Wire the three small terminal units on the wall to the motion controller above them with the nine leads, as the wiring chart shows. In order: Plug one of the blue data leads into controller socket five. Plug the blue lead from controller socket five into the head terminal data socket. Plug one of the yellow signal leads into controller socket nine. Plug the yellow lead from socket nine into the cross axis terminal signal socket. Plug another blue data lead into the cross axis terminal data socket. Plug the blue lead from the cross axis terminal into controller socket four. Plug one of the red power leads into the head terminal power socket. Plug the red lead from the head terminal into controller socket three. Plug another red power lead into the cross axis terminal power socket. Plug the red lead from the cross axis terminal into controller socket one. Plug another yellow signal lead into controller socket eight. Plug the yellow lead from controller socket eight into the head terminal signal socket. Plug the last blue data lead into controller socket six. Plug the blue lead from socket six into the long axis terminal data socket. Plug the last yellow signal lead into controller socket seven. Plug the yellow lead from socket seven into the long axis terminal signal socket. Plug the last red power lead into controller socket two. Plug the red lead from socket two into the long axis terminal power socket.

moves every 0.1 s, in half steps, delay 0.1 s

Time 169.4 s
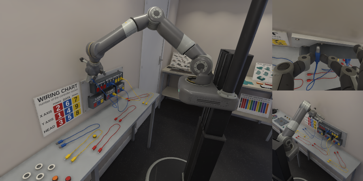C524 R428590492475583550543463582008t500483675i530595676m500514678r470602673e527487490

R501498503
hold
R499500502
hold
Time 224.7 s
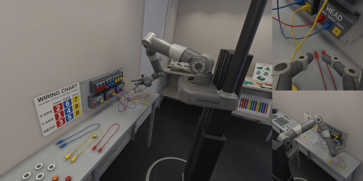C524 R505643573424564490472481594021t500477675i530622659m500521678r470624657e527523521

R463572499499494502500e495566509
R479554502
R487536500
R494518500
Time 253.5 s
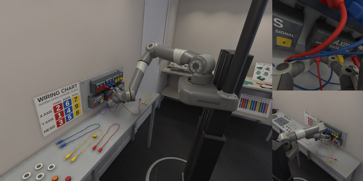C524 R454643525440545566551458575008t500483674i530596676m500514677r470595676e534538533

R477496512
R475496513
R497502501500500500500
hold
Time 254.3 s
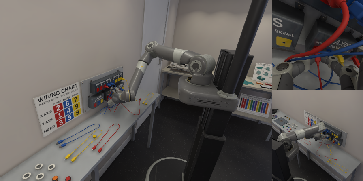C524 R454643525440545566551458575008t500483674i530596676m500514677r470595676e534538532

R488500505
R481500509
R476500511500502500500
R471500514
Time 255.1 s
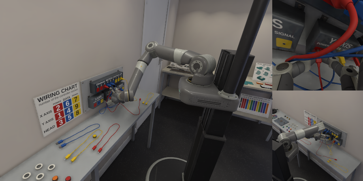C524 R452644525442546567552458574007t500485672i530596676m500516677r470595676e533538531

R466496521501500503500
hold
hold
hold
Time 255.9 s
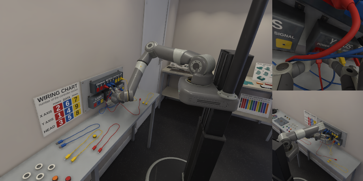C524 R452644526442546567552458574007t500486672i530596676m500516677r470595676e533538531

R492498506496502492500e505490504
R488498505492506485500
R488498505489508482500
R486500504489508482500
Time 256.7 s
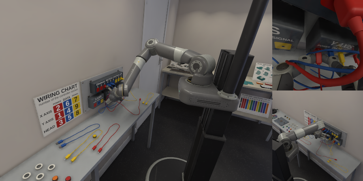C524 R452643525454559566551457574007t500486672i530597675m500516677r470595676e532533530

R474502515
R472502516
R469502520
R466502521
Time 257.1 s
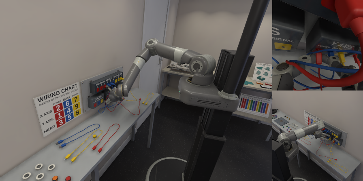C524 R452643525454559567552457574007t500486672i530598675m500516677r470595676e532533529

hold
hold
R476500516
R484500512
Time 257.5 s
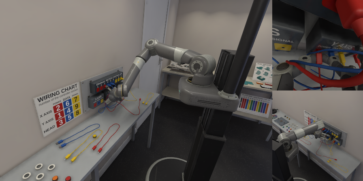C524 R451643525454559567552457573007t500486672i530598675m500517677r470595676e531534529

R491500510e513498512
R494500506
R494500506501494503500
R494500506504492508500
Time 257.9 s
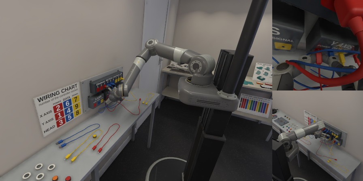C524 R452643525454559567552457574007t500486672i530597675m500516677r470595676e532533530

R494498505507490511500
R494498505507490511500
R492496504505494506500
hold
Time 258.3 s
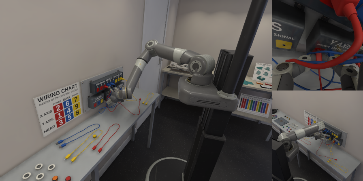C524 R452643525446552566551457575007t500486672i530597675m500516677r470595676e533535531

hold
R493496502t500519492i500497501m500460478r500499500
R495496503502498501500t500514495m500467484
R495498503503496503500t500511497m500472488
R495500503506494508500t500509497m500476489
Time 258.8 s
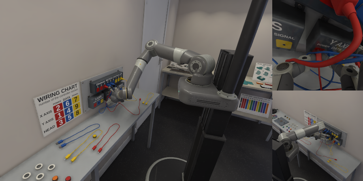C524 R452643525445551566551457575008t500485672i530596676m500516678r470594677e533535531

R495500503506494508500t500508498m500478491
R497500501506496508500t500507498m500480492
R497500501m500482493
R495500503t500506498
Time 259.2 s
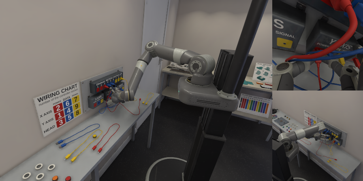C524 R453643525440546566550457575009t500483674i530594676m500516678r470594676e533537532

R493500502m500483493r500501500
R492500504m500484494
R491500503t500505499
R488498505
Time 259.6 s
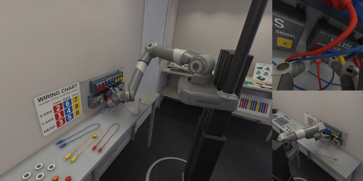C524 R452643525440545566550457575009t500483674i530594676m500516678r470595676e533538532

hold
R488498505m500485494
hold
R488498505
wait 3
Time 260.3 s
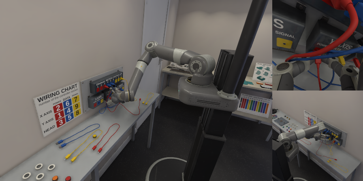C524 R452643526440545566550457575010t500483674i530594676m500516678r470595676e533538531

R491496503500500500500
R492496504
R493498502i500501500m500486495
Rt500503499i500508496m500490496r500508496
Rt500499501i500520489m500498499r500517491
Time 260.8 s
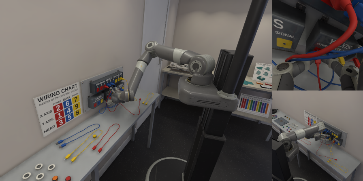C524 R452643525440546566550457575010t500483675i530595676m500516678r470595676e533537531

Rt500496501i500522486m500503500r500523486
Rt500495501i500521486m500504500r500520486
Rt500494502i500515489m500503500r500513490
R497498501t500493502m500502500r500509492
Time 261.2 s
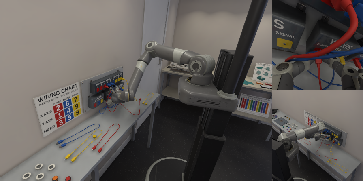C524 R452643525440546566550457575013t500482674i530616664m500519678r470616664e533537531

R508500496501496504500m500502500r500505496
R519500491501494504500t500493502m500501500e513510512
R526500489501494504500r500501499e513510512
R524500489503494505500t500497501m500499500
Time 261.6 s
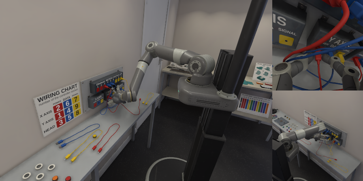C524 R455643524437544564549458576021t500476676i530625657m500521678r470625657e535538533

R513500493
R503502497
R500500500t500501500
hold
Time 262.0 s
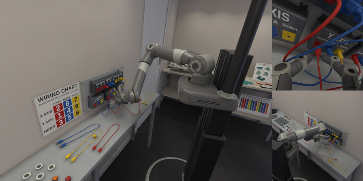C524 R457643523435542563548458577022t500475677i530625657m500520678r470624657e536539534

hold
Rt500502499
hold
Rt500502499
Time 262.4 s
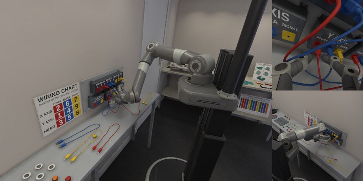C524 R457643523435542564548458577020t500476676i530625657m500520678r470625657e536539534

hold
R503500499499500502500t500502500
R506500500501498503500t500502500m500499500
R508500500t500505500m500496500
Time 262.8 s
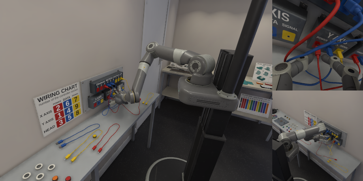C524 R457643523435542563548458577019t500477676i530625657m500520678r470625657e536539534

Rt500505500
Rt500505500m500496500
Rt500505500m500496500
Rt500505500m500496500
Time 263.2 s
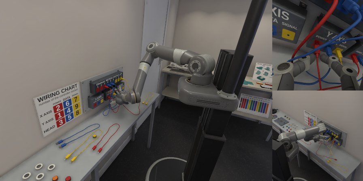C524 R458643523434541563548458577010t500483676i530625657m500516678r470625657e536539534

Rt500505500m500496500
Rt500505500m500495500
Rt500501500m500499500
Rt500512495i500497502m500482492r500496504
Rt500522489i500494505m500467482r500493506
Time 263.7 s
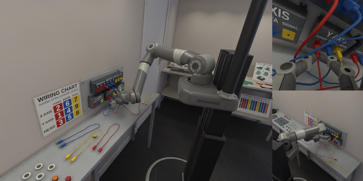C524 R459643523434541563548458577003t500486676i530625657m500513679r470625657e536539534

Rt500529484i500492507m500458473r500493506
Rt500529484i500492506m500458473r500492506
Rt500529483i500492506m500458472r500492506
Rt500529483i500492506m500457472r500492506
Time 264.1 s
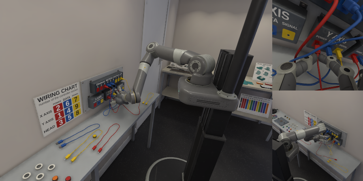C524 R458643523434541563548458577000t500488676i530618663m500511677r470617663e536539534

R497496501t500529483i500492505m500457471r500492505
R496494501i500492505r500492505
R493492502i500493505m500456471r500492505
R488494505i500492504r500492505
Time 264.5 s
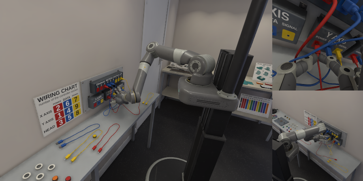C524 R458642523434541563548458577000t500489675i530607670m500511677r470608670e536539534

R483496507i500494503r500492504
R480494511i500499500r500495502
R475494513i500497501r500497501
R470494516i500496502r500496501
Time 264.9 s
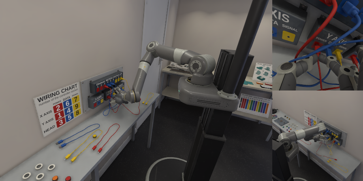C524 R458642523435542563547458577000t500489675i530600674m500511677r470598675e536538534

R472494516
R467492519i500496502
R464492520
hold
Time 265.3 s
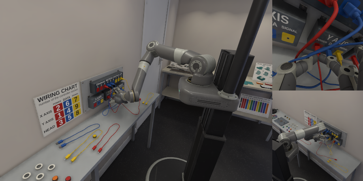C524 R457642523435543563548458577000t500489675i530597676m500511677r470594676e535537533

hold
R476494516503498505500
R486496510
R494498506503498505500
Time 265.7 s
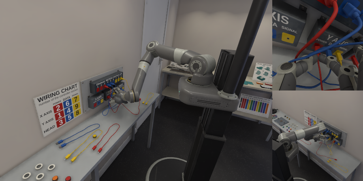C524 R457642523435542563548458577000t500489675i530595676m500511677r470594676e535537533

R501500503m500457472r500501500
Rt500520489i500507496m500467481r500508497
Rt500503497i500520488m500489494r500519489
R499498502t500491501i500521487m500506501r500523487
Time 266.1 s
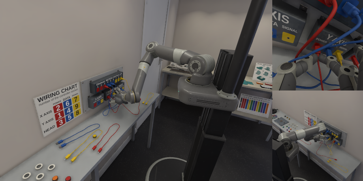C524 R457642523434540563548458577000t500489675i530598675m500511677r470599674e536539534

Rt500490501i500516490m500509501r500520487
Rt500490501i500513490m500510501r500515489
Rt500492501i500510492m500506501
Rt500494500i500507494m500501500
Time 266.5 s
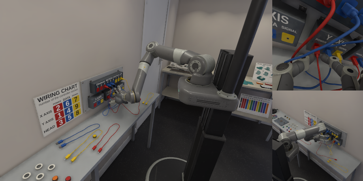C524 R457642523433540563548458577016t500479676i530620661m500519678r470623659e536538534

R501500498t500496500
R510490488t500498500
R522480477m500498499
R542476467499502497500t500506498i500497503m500492497r500499500e512494510
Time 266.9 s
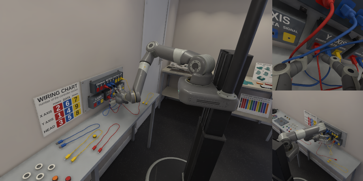C524 R459640522433540563548458577021t500475676i530625657m500519678r470623658e536538534

R563480459496504492500t500502500i500501500m500501500r500501499e513498510
R579484454495506490500m500503501r500502498e512498510
R589484450493508487500t500499501i500501499m500506502r500503497e513498512
R593470464490508478500r500504496e526466517
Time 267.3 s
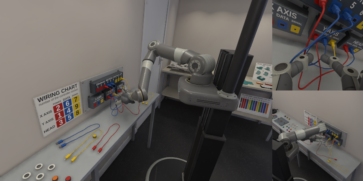C524 R474636512438546563548458577018t500477675i530624657m500519678r470622660e539536536

R592450487486508471500r500504496e548424521
R580432519484508464500r500503497e583388528
R568422544484510457500e613372527
R563430566476524461500e624386518
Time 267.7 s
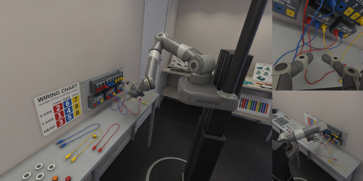C524 R491626510451563561543457579021t500477676i530623658m500521678r470621660e550521541

R564448578472544468500r500503497e615414513
R554470582471556480500e594448508
R545490579473562494500r500503497e574476511
R543500578475562501500r500503497e567492513
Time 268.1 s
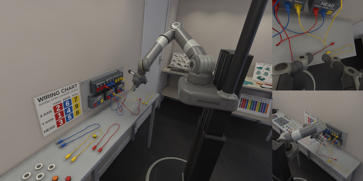C524 R507615528488584553560464571021t500477676i530623658m500521678r470619662e575502544

R542504580476562503500r500503497e567502514
R540510581477562506500r500503497e568510517
R537518583476560509500e566520516
R532534592476558511500e566540523
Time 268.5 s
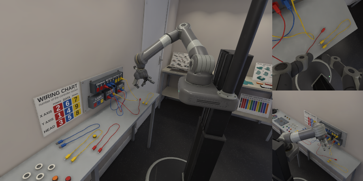C524 R516617545506592538589478540021t500477676i530623658m500521678r470616664e590503547

R527552601473556513500e563562528
R518568604473550513500r500506495e554580529
R510578602474542515500e544596528
R504584589478534516500e533596523
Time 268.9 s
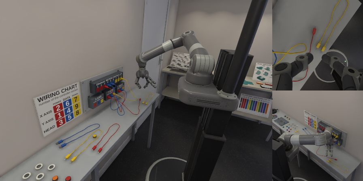C524 R522628564509598517599490507021t500477676i530623658m500521678r470616665e604516553

R501586578483526514500r500505496e516592517
R495580555489516509500r500505496e505582512
R490572532496510507500r500505496e496564507
R490554513r500504496e492546504
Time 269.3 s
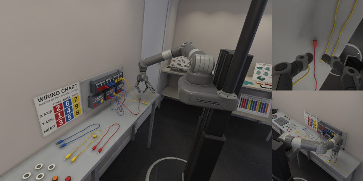C524 R522648582501600500599499486021t500477676i530623658m500521678r470621660e608536557

R491536503e491524501
R494518500502498501500e489508501
Re496504501
R498498499
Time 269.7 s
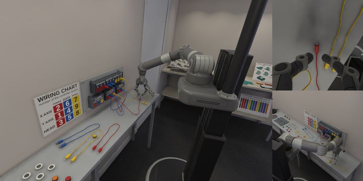C524 R520656583500600500599500485021t500477676i530623658m500521678r470624657e605543557

hold
hold
hold
R500514500
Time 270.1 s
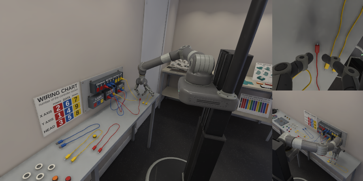C524 R520656583500600500599500485021t500477676i530623658m500521678r470624657e605543557

R500532500500498500500
R498542499
R498544499500498500500
R501536498e498530499
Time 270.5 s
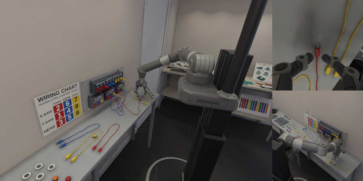C524 R520663583500600500599500486021t500477676i530623658m500521678r470624657e604547558

R500526500
R502518501
R500512500t500504500m500495500
R500508500t500505500
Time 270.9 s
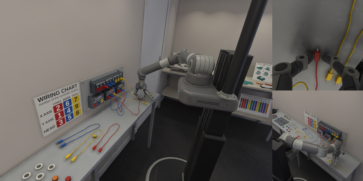C524 R520668583500600500599500486020t500477676i530623658m500521678r470624657e603552558

Rm500495500
R503506499500500500500t500505500m500494500
R503506499t500505500m500494500
Rt500502499m500497499
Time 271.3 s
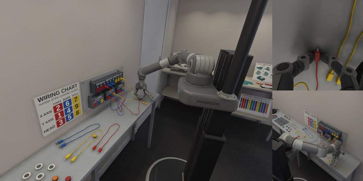C524 R520668583499600500599501486012t500480676i530623658m500516679r470624657e603552557

Rt500504498i500499500m500493497r500497503
Rt500507497i500495504m500489495r500493506
Rt500508497i500492507m500488495r500493506
Ri500492506r500492506
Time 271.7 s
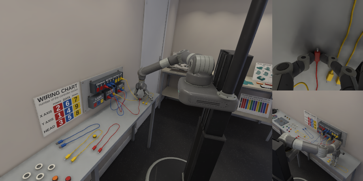C524 R520668583499600500599501486011t500481676i530619662m500515678r470622659e603552557

R503504499i500494504r500492506
R503494499i500495503r500492506
R503482499i500494504r500492505
R500460500i500493504r500492505
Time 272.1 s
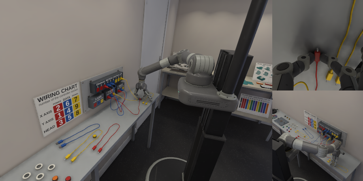C524 R520667583500600500599500486010t500481676i530609669m500515678r470611667e603552558

R499442497i500493504r500492505e510464501
R497428489501496498500r500492505e511456499
R497418476503490497500i500495502r500492504e507442498
R494410458506484494500e502426494
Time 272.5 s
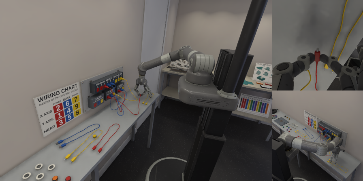C524 R520654581500600501599500489010t500481676i530602673m500515678r470602673e605544557

R493404443507478492500i500495502e490418491
R491400436507476492500i500495502r500496501e490414486
R491402434509476492500e484418483
R490404432509474492500e484418478
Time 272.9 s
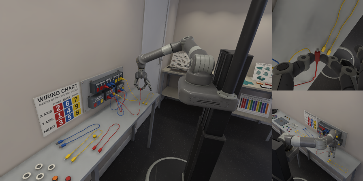C524 R518632569504600508600495505010t500481676i530596675m500515678r470596676e605526555

R488406431509474492500e479420474
R479410426509472492500e469424472
R468418421511472493500e457430470
R453430416513470493500e442442471
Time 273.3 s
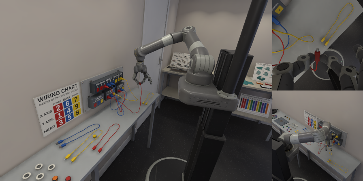C524 R514611553507598518596489525010t500481676i530595676m500515678r470594676e602508550

R443442415513470493500e427454471
R433456414513470493500e417464470
R427466412512470495500e410474468
R425472412511470497500e408482467
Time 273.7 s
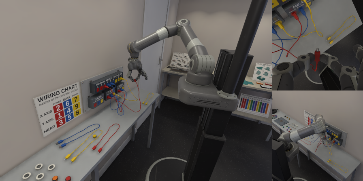C524 R500600535505595529588481545010t500481676i530595676m500515678r470594676e586497543

R424474415513470498500e409486463
R424476415513470500500e413490458
R424478415513470500500e418494455
R424476414512470502500e420498454
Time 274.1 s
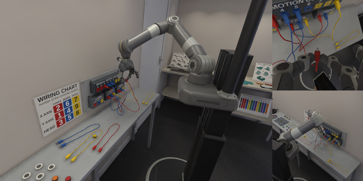C524 R483594516499592539575474561010t500481676i530595676m500515678r470594676e566493535

R424476415512470502500e425498452
R426476416513470504500e428502450
R426478416513470504500e433508452
R423480424511470504500e437514453
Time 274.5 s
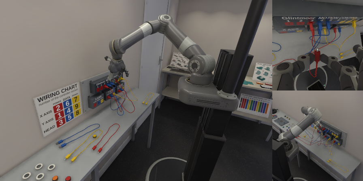C524 R465588497488587547559468574010t500481676i530595676m500515678r470594676e548493524

R419484437509474505500e442522459
R418492462507480504500e449530469
R419502485505484504500e456538480
R423508505503490503500e466542489
